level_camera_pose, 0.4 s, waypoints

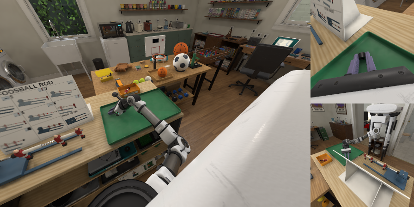R -309 534 487, -81 57 10, 12 0 99, 20. Base. Camera 556, 0 68 73, 100 0 0
R423633372419557510512500599020 B500500500

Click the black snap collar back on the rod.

R423631372419557509511500599000
